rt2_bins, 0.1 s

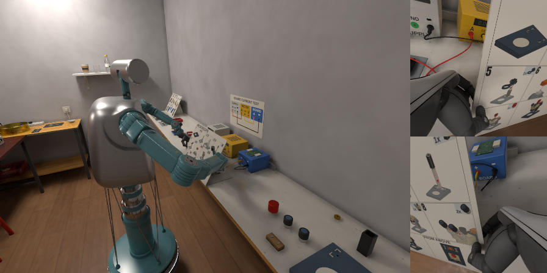R 454 -168 82, -34 76 -56, 87 3 -50, 0, tips 18 36 106, 19 50 107, 7 44 65. L 444 211 81, -30 -78 -56, -87 -3 50, 0, tips 18 -36 106, 20 -50 107, 6 -44 64. Base. Camera 14 -1095 698, 38 85 -36, 91 -42 -4

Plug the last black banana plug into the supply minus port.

0 129 117 128 128 128 128 255 128 128 128 128 128 128 128 128 128 128 117 128 128 128 128 254 128 128 128 128 128 128 128 127 127 128 128 128
